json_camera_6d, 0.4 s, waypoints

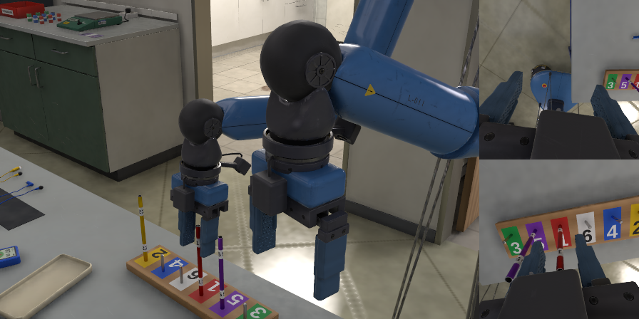R -75 147 973, -6 94 35, -73 -28 62, 42. L 59 112 605, 1 91 41, -58 -33 75, 94. Base. Camera 669, -1 -91 -41
{"right": {"position": [-0.075, 0.147, 0.973], "rotation": [-0.681, 0.216, -0.699, -0.730, -0.279, 0.625], "gripper": 0.042}, "left": {"position": [0.059, 0.112, 0.605], "rotation": [-0.814, 0.245, -0.526, -0.581, -0.328, 0.745], "gripper": 0.094}, "base": [0.000, 0.000, 0.000]}

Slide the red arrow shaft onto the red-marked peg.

{"right": {"position": [-0.062, 0.126, 0.977], "rotation": [-0.682, 0.235, -0.692, -0.730, -0.276, 0.626], "gripper": 0.042}, "left": {"position": [0.059, 0.112, 0.606], "rotation": [-0.814, 0.245, -0.526, -0.581, -0.328, 0.745], "gripper": 0.094}, "base": [0.000, 0.000, 0.000]}
